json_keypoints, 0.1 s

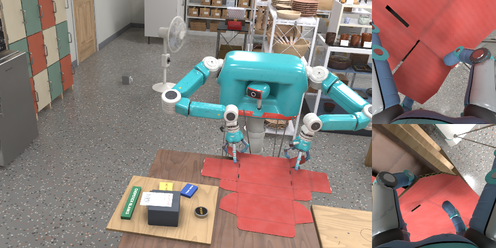R 330 -99 33, 0 22 -98, 5 98 22, 42, tips 0 -28 111, 96 0 108, 0 28 111, -91 0 113. L 335 177 31, -1 -22 -97, -4 -97 22, 42, tips 0 27 112, 95 0 110, 0 -28 111, -96 0 108. Base. Camera 1880 -166 940, -89 -11 -45, -14 99 4
{"right": {"points": [330.2, -124.7, 149.7, 329.0, -129.1, 25.9, 331.8, -68.4, 39.3], "thumb": [0.0, -27.9, 111.3], "index": [96.1, 0.0, 108.4], "middle": [0.0, 27.7, 110.9], "ring": [-91.5, 0.0, 112.7]}, "left": {"points": [335.9, 203.3, 148.1, 333.7, 146.4, 38.0, 336.4, 206.6, 24.2], "thumb": [0.0, 27.4, 111.6], "index": [95.0, 0.0, 109.7], "middle": [0.0, -27.9, 111.0], "ring": [-96.2, 0.0, 108.5]}, "base": [0.0, 0.0, 0.000]}

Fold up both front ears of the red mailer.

{"right": {"points": [331.9, -104.3, 168.1, 331.4, -102.2, 44.2, 334.1, -42.7, 60.6], "thumb": [0.0, -27.5, 110.4], "index": [96.4, 0.0, 108.1], "middle": [0.0, 27.2, 110.5], "ring": [-95.0, 0.0, 109.2]}, "left": {"points": [335.2, 183.5, 167.3, 332.8, 120.8, 60.5, 335.5, 179.6, 43.5], "thumb": [0.0, 26.8, 111.2], "index": [96.1, 0.0, 108.6], "middle": [0.0, -26.8, 110.8], "ring": [-96.5, 0.0, 108.2]}}
